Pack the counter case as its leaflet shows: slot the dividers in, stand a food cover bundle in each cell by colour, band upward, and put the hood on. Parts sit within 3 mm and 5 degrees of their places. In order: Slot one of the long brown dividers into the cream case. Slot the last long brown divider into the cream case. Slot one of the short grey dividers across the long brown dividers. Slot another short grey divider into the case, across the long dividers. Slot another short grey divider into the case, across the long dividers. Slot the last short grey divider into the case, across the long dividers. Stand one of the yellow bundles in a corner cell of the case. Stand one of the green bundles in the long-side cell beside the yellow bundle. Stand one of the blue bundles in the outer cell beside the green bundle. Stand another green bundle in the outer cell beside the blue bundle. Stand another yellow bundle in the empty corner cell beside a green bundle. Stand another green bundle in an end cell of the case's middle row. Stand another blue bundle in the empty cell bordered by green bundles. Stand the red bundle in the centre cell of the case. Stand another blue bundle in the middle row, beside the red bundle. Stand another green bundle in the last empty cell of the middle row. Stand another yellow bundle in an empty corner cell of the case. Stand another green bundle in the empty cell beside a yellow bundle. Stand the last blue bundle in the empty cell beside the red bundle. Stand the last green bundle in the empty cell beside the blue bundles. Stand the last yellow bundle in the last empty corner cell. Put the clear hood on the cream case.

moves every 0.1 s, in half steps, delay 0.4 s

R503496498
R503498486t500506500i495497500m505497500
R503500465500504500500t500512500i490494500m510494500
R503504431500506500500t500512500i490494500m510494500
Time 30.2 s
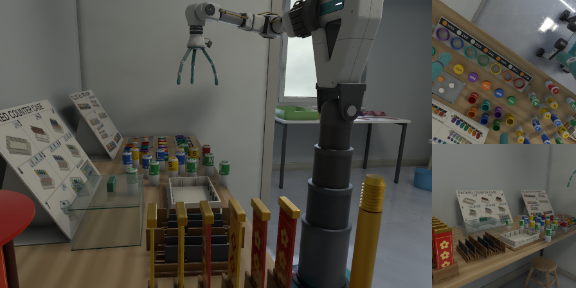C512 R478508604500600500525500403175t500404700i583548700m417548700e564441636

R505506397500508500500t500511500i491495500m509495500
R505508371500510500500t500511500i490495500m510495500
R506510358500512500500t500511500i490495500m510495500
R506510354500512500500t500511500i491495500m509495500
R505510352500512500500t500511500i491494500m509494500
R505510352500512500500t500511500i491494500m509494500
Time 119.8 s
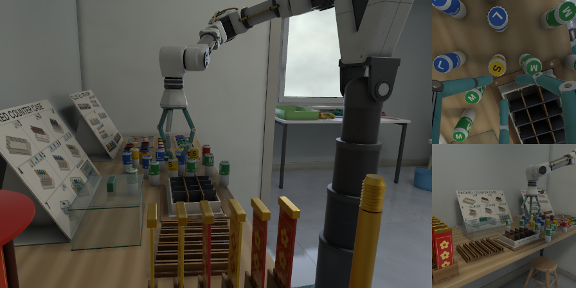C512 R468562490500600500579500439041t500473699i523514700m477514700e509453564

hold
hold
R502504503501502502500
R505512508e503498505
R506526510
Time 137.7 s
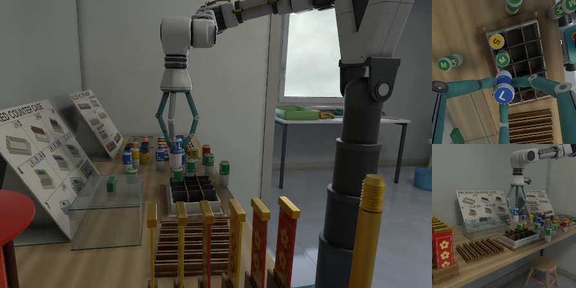C512 R475548455499600500583500444027t500480699i516510699m482510699e497451541

hold
R504520500499500498500t500512496i484490494m516490494
R504542500e504516500
R504568500t500511497i485490495
R503580498i485491495m515491495
R504586500498500501500
R503584501i486491495m514491495
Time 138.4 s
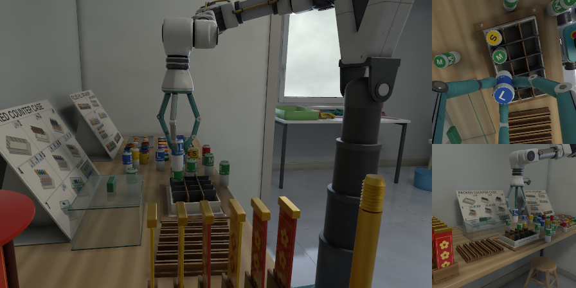C512 R476548454500600500583500444027t500480699i516510699m482510699e497452540

R502570499
R502556499
R502534499i486492495
hold
hold
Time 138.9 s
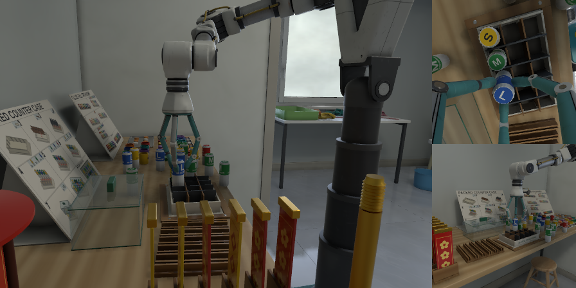C512 R476564454501600499583499444027t500480699i516509699m482510699e498459538

hold
hold
R502502499t500505499i493496498m507495498
Rt500499500i500500501m500500501
Ri501500500m499500500
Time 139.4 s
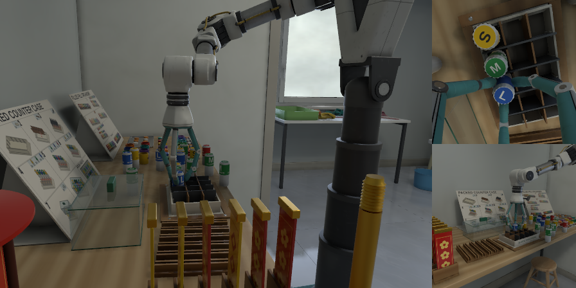C512 R476571454500600498583499444027t500480699i516510699m482510699e499463536

Rt500498500i501501500m499501500
R502494499t500498500i502501499m498501499
R503484498t500497500i502501500m498501500
R503468498i503502500m497501500
R503448498t500498500i504502500m498501500
R502420499t500498500e489454516
R494400502i502501500m499501500
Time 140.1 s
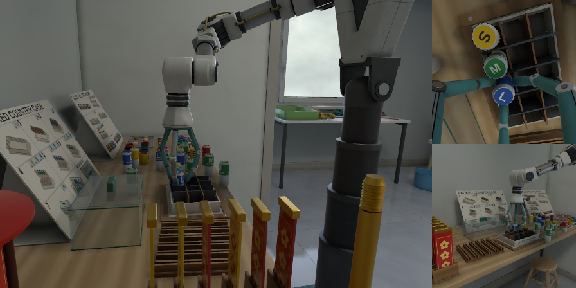C512 R476571454500600498583499444033t500477699i519511699m479512699e499464536

R463410509
R428436518502500499500
R394468527
R377486531t500499500
R374496533503500501500
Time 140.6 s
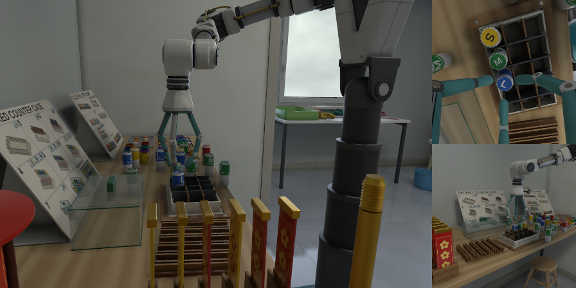C512 R476559454500600498583499444040t500474699i523513699m477513699e498458539

R376502532
R399520527
R423540521e495514463
R457548511e499522469
R480544506e500520478
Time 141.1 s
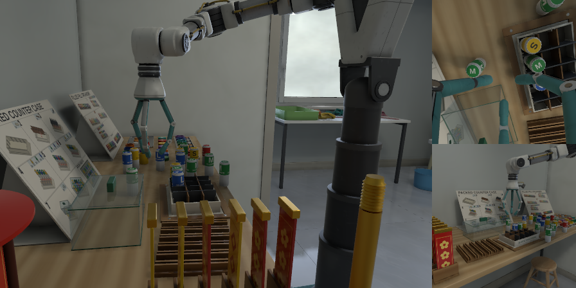C512 R454553459501600499583499444041t500473699i523513699m477513699e496453538

R496528500
hold
hold
hold
hold
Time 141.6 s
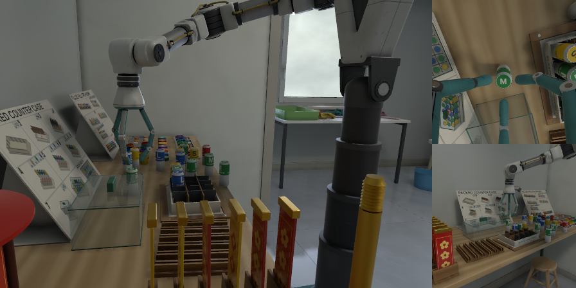C512 R442561463501600500583499444041t500473699i523513699m477513699e495455531

R502512499
R503528501
R503544501
R502548499
R503542498
R503530498
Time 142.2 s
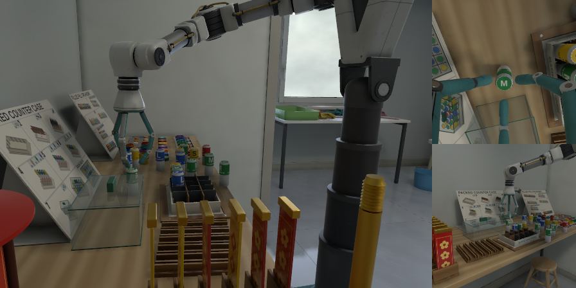C512 R441562463500600500583500444041t500473699i523513699m477513699e496456530

R502518499
hold
hold
hold
hold
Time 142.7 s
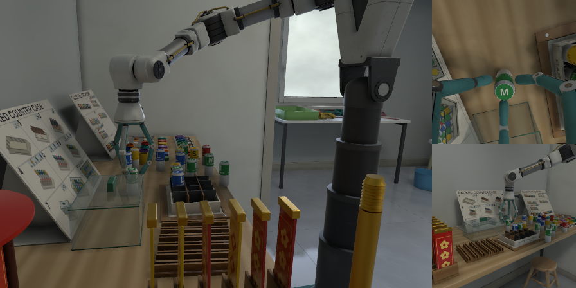C512 R441571463500600500583500444041t500473699i523513699m477513699e497461528

Rt500504500i496498500m503498500
R504498500t500509500
Rt500503500i496498500m503498500
Rt500503500i496498500m503498500
R502492499t500502500m503498500
R502484499i497498500m504498500
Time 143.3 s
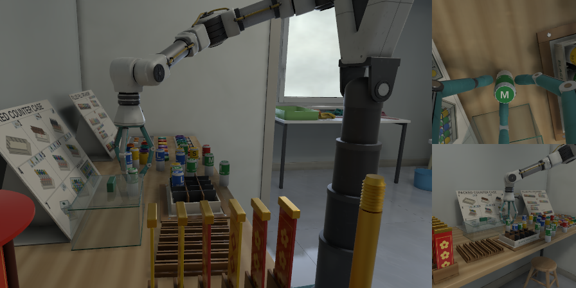C512 R441572463500600500583500444037t500475699i521512699m478512699e497462527

R502468499i495497499m505498499
R503448498t500507498i488493496m512494496
R505418497t500513495i481489492m518490493
R513396494i481490492m518490493e491442530
R533386481e492438531
